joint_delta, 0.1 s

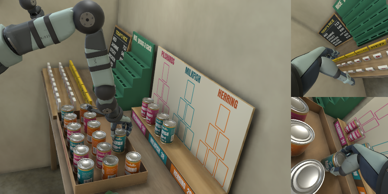R joints 129 36 -27 113 -28 18 -49, 431 -408 77, 0 0 -100, 100 4 0, 46, tips 13 12 104, 18 70 106, 3 71 105, -11 65 102. L joints 144 29 42 110 48 -2 -15, 538 177 307, 0 0 -100, -100 0 0, 81, tips 13 10 103, 18 -89 104, 3 -89 105, -11 -90 102. Torso joints 778. Base. Camera -260 -990 669, 75 52 -42, 61 -79 11

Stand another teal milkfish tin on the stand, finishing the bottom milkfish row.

R523491488512503494504485t501522495i500486498m500490498r500499500 L501501500501500500500500 B500500500
